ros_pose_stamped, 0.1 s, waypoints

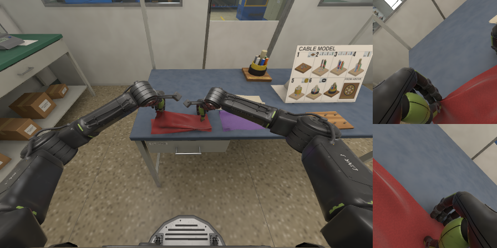R 609 -74 815, 0 0 -100, 99 16 0, 35, tips 15 24 123, 21 73 125, 4 74 125, -13 71 122, -28 73 109. L 582 116 886, 13 0 -99, -99 1 -13, 0, tips 15 -44 122, 21 -57 125, 4 -57 125, -13 -52 121, -27 -54 109. Base. Head 0 48. Camera 102 0 1320, 67 0 -74, 0 -100 0
right_pose: {position: {x: 0.6091, y: -0.0744, z: 0.8146}, orientation: {x: 0.648, y: 0.762, z: 0.000, w: 0.001}}
right_gripper: {position: 0.0349}
right_thumb: {thumb_x: 0.0151, thumb_y: 0.0236, thumb_z: 0.1235}
right_index: {index_x: 0.0211, index_y: 0.0729, index_z: 0.1253}
right_middle: {middle_x: 0.0041, middle_y: 0.0742, middle_z: 0.1247}
right_ring: {ring_x: -0.0129, ring_y: 0.0710, ring_z: 0.1218}
right_little: {little_x: -0.0278, little_y: 0.0728, little_z: 0.1088}
left_pose: {position: {x: 0.5819, y: 0.1159, z: 0.8861}, orientation: {x: -0.701, y: 0.710, z: -0.045, w: 0.044}}
left_gripper: {position: 0.0000}
left_thumb: {thumb_x: 0.0145, thumb_y: -0.0439, thumb_z: 0.1219}
left_index: {index_x: 0.0207, index_y: -0.0567, index_z: 0.1251}
left_middle: {middle_x: 0.0041, middle_y: -0.0566, middle_z: 0.1247}
left_ring: {ring_x: -0.0126, ring_y: -0.0520, ring_z: 0.1214}
left_little: {little_x: -0.0273, little_y: -0.0539, little_z: 0.1094}
base: {forward: 0.0000, left: 0.0000, turn_left: 0.000}
head: {pan: 0.001, tilt: 0.837}

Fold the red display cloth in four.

right_pose: {position: {x: 0.6079, y: -0.0741, z: 0.8126}, orientation: {x: 0.648, y: 0.761, z: 0.000, w: 0.002}}
right_gripper: {position: 0.0275}
right_thumb: {thumb_x: 0.0160, thumb_y: 0.0327, thumb_z: 0.1221}
right_index: {index_x: 0.0211, index_y: 0.0677, index_z: 0.1243}
right_middle: {middle_x: 0.0041, middle_y: 0.0721, middle_z: 0.1248}
right_ring: {ring_x: -0.0129, ring_y: 0.0701, ring_z: 0.1218}
right_little: {little_x: -0.0277, little_y: 0.0725, little_z: 0.1089}
left_pose: {position: {x: 0.5819, y: 0.1164, z: 0.8856}, orientation: {x: -0.701, y: 0.711, z: -0.041, w: 0.040}}
left_thumb: {thumb_x: 0.0177, thumb_y: -0.0592, thumb_z: 0.1150}
left_index: {index_x: 0.0206, index_y: -0.0455, index_z: 0.1209}
left_middle: {middle_x: 0.0044, middle_y: -0.0516, middle_z: 0.1224}
left_ring: {ring_x: -0.0126, ring_y: -0.0527, ring_z: 0.1214}
left_little: {little_x: -0.0270, little_y: -0.0547, little_z: 0.1094}
base: {forward: 0.0001, left: -0.0001, turn_left: 0.000}
